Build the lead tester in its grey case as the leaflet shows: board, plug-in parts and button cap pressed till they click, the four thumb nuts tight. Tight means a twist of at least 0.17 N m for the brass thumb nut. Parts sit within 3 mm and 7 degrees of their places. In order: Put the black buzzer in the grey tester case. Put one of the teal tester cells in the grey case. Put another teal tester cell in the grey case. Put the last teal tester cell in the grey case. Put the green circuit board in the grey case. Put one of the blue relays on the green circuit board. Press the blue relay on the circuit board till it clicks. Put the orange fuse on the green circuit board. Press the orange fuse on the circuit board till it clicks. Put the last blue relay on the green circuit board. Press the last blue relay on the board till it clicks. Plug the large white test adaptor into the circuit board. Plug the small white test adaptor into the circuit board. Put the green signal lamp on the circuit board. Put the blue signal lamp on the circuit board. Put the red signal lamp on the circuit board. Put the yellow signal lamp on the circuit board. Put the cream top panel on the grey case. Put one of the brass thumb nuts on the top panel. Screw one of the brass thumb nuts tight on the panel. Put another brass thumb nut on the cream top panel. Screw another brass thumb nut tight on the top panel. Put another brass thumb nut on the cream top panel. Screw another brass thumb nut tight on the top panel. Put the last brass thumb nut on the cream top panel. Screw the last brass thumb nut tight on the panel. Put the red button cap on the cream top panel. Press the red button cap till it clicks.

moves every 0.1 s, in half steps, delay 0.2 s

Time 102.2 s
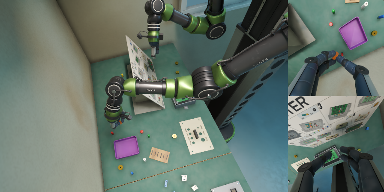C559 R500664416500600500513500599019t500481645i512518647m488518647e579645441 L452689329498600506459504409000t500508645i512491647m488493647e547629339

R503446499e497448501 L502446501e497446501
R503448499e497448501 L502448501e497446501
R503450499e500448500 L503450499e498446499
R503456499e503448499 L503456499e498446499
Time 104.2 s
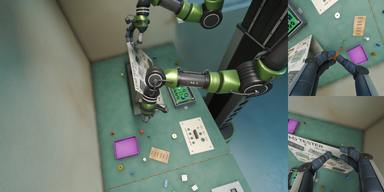C559 R467648423443581487442471577019t500481645i512518647m488518647e569630439 L497684332497600506459504409000t500508645i512491647m488494647e595630338

R477500528583422540500 L617548596500456496500
R486498531588422528500 L588548623500438496500
R491498534589422518500 L562544643502426497500
R498498536592422505500 L544542655509422501500
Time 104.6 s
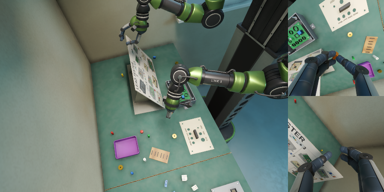C559 R461648427426567491433429521019t500481645i512518647m488518647e570629440 L520693344497600505474504404000t500508645i512491647m488493647e609630335

R502498536594424495500 L534540659515420506500
R510496538593424483500 L532542660523422509500
R516494540590426474500 L533542658525420508500
R527494546585426462500 L532550655521422500500
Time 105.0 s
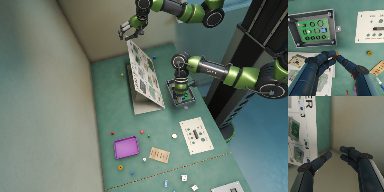C559 R460648434428569493442435452019t500481645i512518647m488518647e569630441 L528700370491599508519509402000t500508645i512491647m488493647e601630338

R535496551580428450500 L530558647511426490500
R544496560567428437500 L519566611496444479500
R553496572550432427500 L509570568486464473500t500496499m500502499
R562496587525434422500 L501560531487484479500
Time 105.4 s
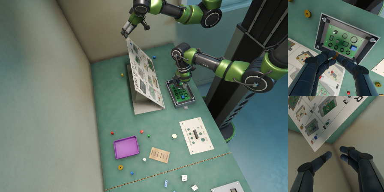C559 R465648442447585503465482408019t500481645i512518647m488518647e565630440 L533710396486598511559517421000t500508645i512491647m488493647e589628350

R568496593506438422500 L500546512
R565496587496444440500 L502526501
R557494568495452460500
R539496541497468482500
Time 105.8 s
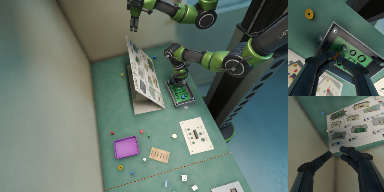C559 R475648457488599503501503400019t500481645i512518647m488518647e560630439 L534720402497600503569505427000t500509646i512492647m488494647e579624360

hold
L502498501
hold
hold
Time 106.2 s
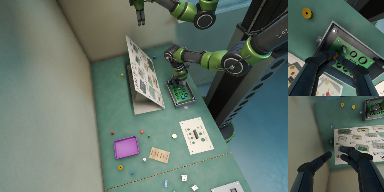C559 R482647464500600500519500402019t500481645i512518647m488518647e562630439 L534721402496600504569505427000t500509646i512492647m488494647e579624360

hold
hold
hold
hold
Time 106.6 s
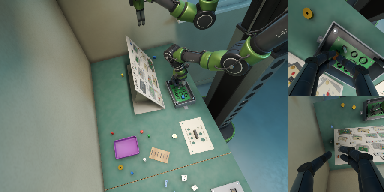C559 R481648464500600500519500402019t500481645i512518647m488518647e562630439 L534721402497600504569505427000t500509646i512492647m488494647e579624360

R504498498
R503498495
hold
hold
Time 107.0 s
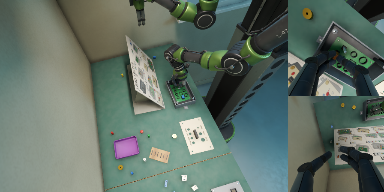C559 R482648463500600500519500402019t500481645i512518647m488518647e562630439 L534721402497600504568505427000t500509646i512492647m488494647e579624360

hold
L503502499493496500500
L503506499488492500500
L502504501488494500500
L502502501494496499500
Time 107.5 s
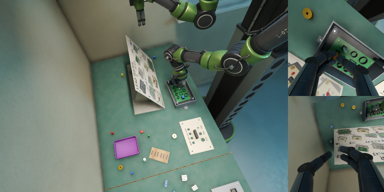C559 R482648463500600500519500402019t500481645i512518647m488518647e562630439 L534721402497600502569504428000t500509646i512492647m488494647e578623361

hold
hold
hold
hold
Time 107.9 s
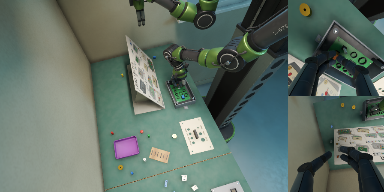C559 R481648463500600500519500402019t500481645i512518647m488518647e562630439 L534722402497600498571500430000t500509646i512492647m488494647e576622363

hold
hold
L503504499
L503506499499500502500
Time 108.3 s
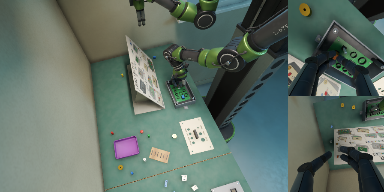C559 R482648463500600500519500402019t500481645i512518647m488518647e562630439 L534722402497600498571500430000t500509646i512492647m488494647e576622363

L503506499
hold
hold
hold
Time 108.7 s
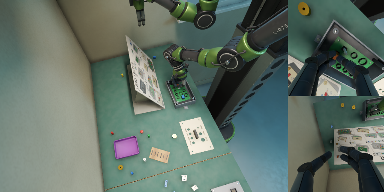C559 R482648463500600500519500402019t500481645i512518647m488518647e562630439 L534723402497600497571500430000t500509646i512492647m488494647e576622364

Lt500497499i500504499m500501500
Lt500500499i500501500m500500501
Lt500502500i500499500m500498500
Lt500503500i500497500m500497500
Lm500496499
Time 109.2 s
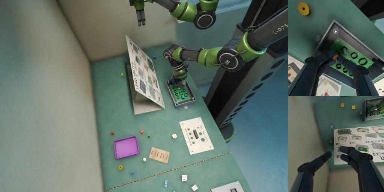C559 R482648463500600500519500402019t500481645i512518647m488518647e562630439 L534723402497600497571501430001t500511646i512491647m488494647e576622364

Lt500502500m500497500
Lt500502500
Lt500502500
Lt500505500i500498499m500496500
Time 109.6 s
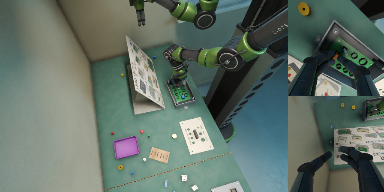C559 R482648463500600500519500402019t500481645i512518647m488518647e562630439 L534723402497600497571501430005t500512645i512489647m488491646e576622364

Lt500505501
L503492499t500505501
L503476499m500497501
L501470498500490500500t500510501i500495500m500493500
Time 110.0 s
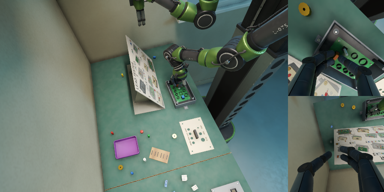C559 R482648463500600500519500402019t500481645i512518647m488518647e562630439 L534722402497600497571501430010t500514645i512487646m488488646e576622364

L497474498501472498500t500508500m500494500
L491486495503444499500t500502500m500496500
L487494495504418500500
L487498495505398499500t500497500
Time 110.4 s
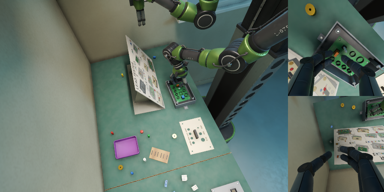C559 R482647463500600500519500402019t500481645i512518647m488518647e562630439 L533718402497600497580501441023t500522646i512483646m488482647e577623362

L487500495505388499500
L488500493505396496500
L490498494504414498500
L493498496504442498500
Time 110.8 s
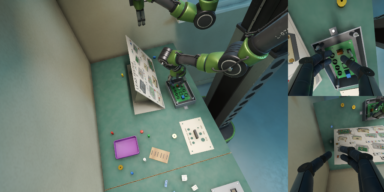C559 R481648463500600500519500402019t500481645i512518647m488518647e562630439 L530718401499600499600501499020t500520646i512482646m488482647e576624357

L497498498503468499500
hold
hold
L503500499
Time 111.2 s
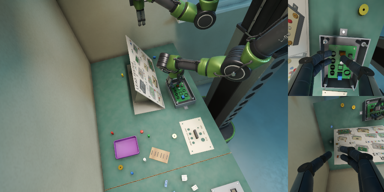C559 R482648463500600500519500402019t500481645i512518647m488518647e562630439 L529718401501600500597499525020t500519646i512482646m488482647e577625354

hold
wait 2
L503502499
L503504499
L503506499
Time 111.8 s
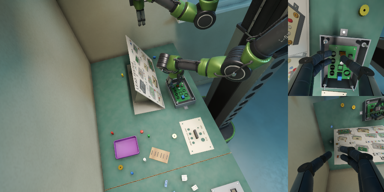C559 R482648463500600500519500402019t500481645i512518647m488518647e562630439 L529718401500600500597499525020t500519646i512482646m488482647e577625354

L503508499
L504508500
L504508500
L504510500
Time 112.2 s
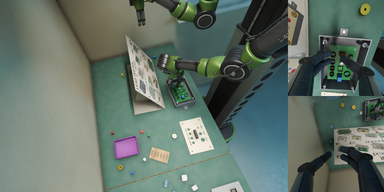C559 R482648463500600500519500402019t500481645i512518647m488518647e562630439 L529720401501600500597499525020t500519646i512482646m488482647e576625354

L504512500499500502500
L507516500
L507518500
L507518500
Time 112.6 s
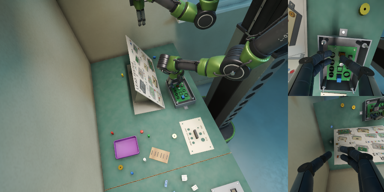C559 R482647463500600500519500402019t500481645i512518647m488518647e562630439 L530720401501600500597499525018t500517644i512482646m488482647e576624355

Lt500504502
Lt500505503
Lt500506503
Lt500507504
Lt500508504
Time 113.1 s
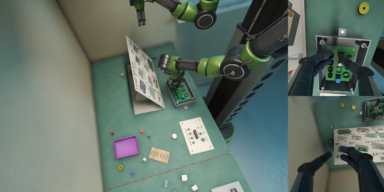C559 R482647463500600500519500402019t500481645i512518647m488518647e562630439 L530721401501600500597499525016t500516644i512482646m488482647e576624355

Lt500509504
Lt500510504
hold
Lt500511505
L501508498t500511505
L499502497t500512505
L498494496t500512504
R502500497501498498500t500496500i500504500m500504500 L498484496
R496502475500490496500t500490500i500510500m500510500 L500462493499506502500
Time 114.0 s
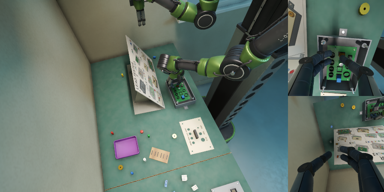C559 R482648463500600500519500402019t500481645i512518647m488518647e562630439 L529720401501600500597499525020t500519646i512482646m488482647e576625355

R491506444501476491500 L498442480501516505500t500499499
R479512402500452484500 L493434440507538520500t500493497
R468518368500430477500 L488438398509564536500t500492497
R461520345495410469500t500499500 L485448371506590545500
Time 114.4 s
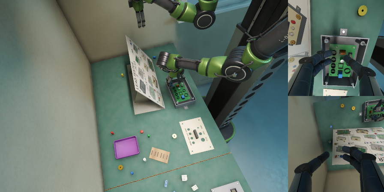C559 R480648458503600500527499404036t500473645i512526647m488526647e561630439 L529713400499600501598501519027t500526648i512482646m488482647e581627351

R462522336489398463500 L485460368500606544500t500497499
R460522335481392461500 L484468377488616532500
R459524337475390460500 L483474386475618518500
R458524339470394460500 L480474388466618499500
